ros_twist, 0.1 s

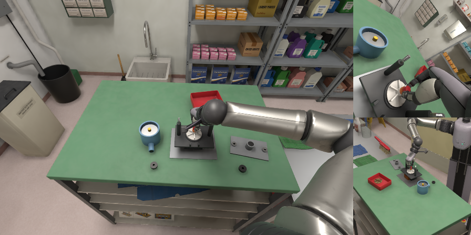R 479 -250 109, 0 0 -100, 99 -16 0, 4, tips 13 26 105, 13 48 106, 6 38 54, -8 36 48. Base. Head -22 48. Camera 123 -32 618, 62 -25 -74, -38 -93 0

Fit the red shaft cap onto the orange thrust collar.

twist: {linear: {x: 0.001, y: -0.001, z: -0.010}, angular: {x: 0.00, y: 0.00, z: 0.00}}
gripper: {position: 0.000}
thumb: {thumb_x: 0.015, thumb_y: 0.096, thumb_z: -0.052}
index: {index_x: 0.024, index_y: -0.093, index_z: -0.060}
middle: {middle_x: 0.000, middle_y: 0.000, middle_z: 0.012}
ring: {ring_x: 0.000, ring_y: 0.000, ring_z: 0.000}
cmd_vel: {linear: {x: 0.000, y: 0.000}, angular: {z: 0.00}}
head: {pan: 0.00, tilt: 0.00}
